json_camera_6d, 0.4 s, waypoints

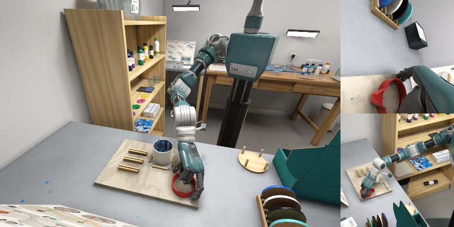R 49 232 533, -35 89 29, 54 44 -71, 96, tips 15 -11 123, 24 104 125, 7 104 125, -10 40 66, -21 39 59. Base. Camera 1363, 3 -86 -50
{"arm": {"position": [0.049, 0.232, 0.533], "rotation": [0.764, 0.091, 0.639, 0.544, 0.442, -0.713], "gripper": 0.096, "thumb": [0.015, -0.011, 0.123], "index": [0.024, 0.104, 0.125], "middle": [0.007, 0.104, 0.125], "ring": [-0.010, 0.040, 0.066], "little": [-0.021, 0.039, 0.059]}, "base": [0.000, 0.000, 0.000]}

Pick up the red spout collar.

{"arm": {"position": [0.049, 0.234, 0.534], "rotation": [0.764, 0.091, 0.639, 0.544, 0.442, -0.713], "gripper": 0.085, "thumb": [0.015, -0.003, 0.124], "index": [0.024, 0.096, 0.126], "middle": [0.007, 0.098, 0.125], "ring": [-0.010, 0.040, 0.066], "little": [-0.021, 0.039, 0.059]}, "base": [0.000, 0.000, 0.000]}
